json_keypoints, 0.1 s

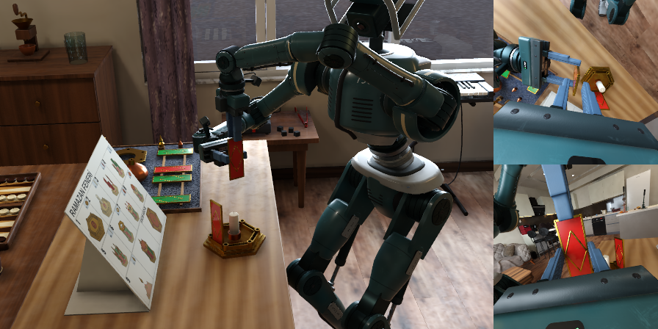R 411 -134 178, 7 99 15, 100 -8 0, 45. L 412 -129 246, 0 1 -100, 9 100 1, 23. Base. Camera 1233 1194 880, -49 -76 -42, -83 56 -3
{"right": {"points": [402.0, -252.6, 160.6, 378.7, -131.8, 178.1, 443.2, -136.7, 178.1]}, "left": {"points": [412.3, -130.2, 365.6, 413.7, -107.4, 245.8, 409.7, -150.7, 245.4]}, "base": [0.0, 0.0, 0.000]}

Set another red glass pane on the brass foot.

{"right": {"points": [402.1, -252.7, 160.6, 383.8, -132.3, 178.1, 438.3, -136.4, 178.1]}, "left": {"points": [411.2, -130.3, 351.3, 412.2, -111.7, 231.5, 409.0, -146.6, 231.2]}}
